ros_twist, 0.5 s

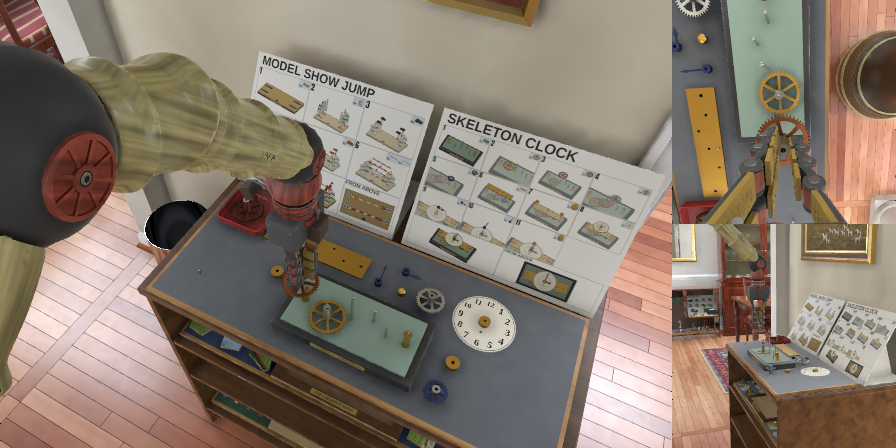R 625 40 164, 1 1 -100, -100 2 -1, 11. Base. Camera 200 -225 895, 58 27 -77, 44 -90 1

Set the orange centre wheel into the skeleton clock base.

twist: {linear: {x: 0.029, y: -0.159, z: 0.053}, angular: {x: -0.01, y: -0.01, z: 0.00}}
gripper: {position: 0.007}
cmd_vel: {linear: {x: 0.000, y: 0.000}, angular: {z: 0.000}}
